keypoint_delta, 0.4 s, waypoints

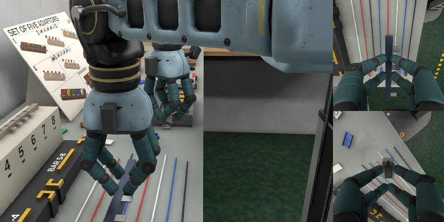R -2 263 619, -1 100 0, 71 1 -71, 14, tips 19 -15 130, 19 15 130, -19 4 127, -19 -7 127. L -63 257 379, 0 100 0, 99 0 -10, 5, tips 18 11 130, 19 -10 130, -19 -10 130, -19 11 130. Base. Camera 392, -1 39 92, 100 2 0

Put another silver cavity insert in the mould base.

R498493531511500490491500510t500512495i500478490m500489494r500511494 L500499501495499499505500498t500477488i501537473m501538470r501461469 B500500500
